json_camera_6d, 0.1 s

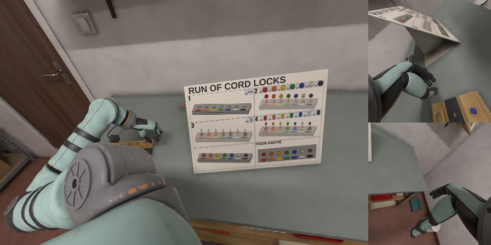R 435 191 68, 12 73 67, 88 -39 27, 81, tips 13 -10 103, 18 89 104, 3 90 105. L -117 66 606, 13 72 68, -93 32 -15, 12, tips 13 -27 104, 20 -52 106, 5 -51 105. Base. Head 62 39. Camera 517, -13 -72 -68
{"right": {"position": [0.435, 0.191, 0.068], "rotation": [-0.460, -0.561, 0.688, 0.879, -0.394, 0.268], "gripper": 0.081, "thumb": [0.013, -0.010, 0.103], "index": [0.018, 0.089, 0.104], "middle": [0.003, 0.090, 0.105]}, "left": {"position": [-0.117, 0.066, 0.606], "rotation": [0.330, 0.619, -0.713, -0.935, 0.321, -0.154], "gripper": 0.012, "thumb": [0.013, -0.027, 0.104], "index": [0.020, -0.052, 0.106], "middle": [0.005, -0.051, 0.105]}, "base": [0.000, 0.000, 0.000], "head": [1.091, 0.688]}

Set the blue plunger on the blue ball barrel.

{"right": {"position": [0.435, 0.191, 0.068], "rotation": [-0.460, -0.560, 0.689, 0.879, -0.394, 0.267], "gripper": 0.081, "thumb": [0.013, -0.010, 0.103], "index": [0.018, 0.089, 0.104], "middle": [0.003, 0.090, 0.105]}, "left": {"position": [-0.152, 0.096, 0.591], "rotation": [0.337, 0.611, -0.717, -0.932, 0.323, -0.163], "gripper": 0.012, "thumb": [0.013, -0.027, 0.104], "index": [0.020, -0.052, 0.106], "middle": [0.005, -0.051, 0.105]}, "base": [0.000, 0.000, 0.000], "head": [1.089, 0.687]}
